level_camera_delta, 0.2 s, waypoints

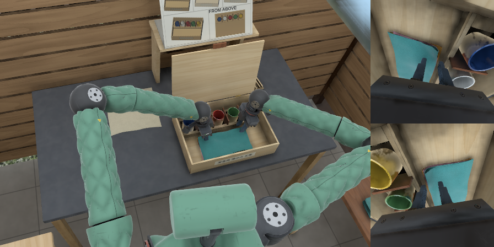R 365 1392 921, -20 98 -6, 29 0 -96, 30. L 190 1393 868, 20 98 6, -29 0 96, 30. Base. Camera 1450, 6 83 55, 100 -7 0

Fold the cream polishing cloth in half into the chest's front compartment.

R495483494 L496483494500500500500
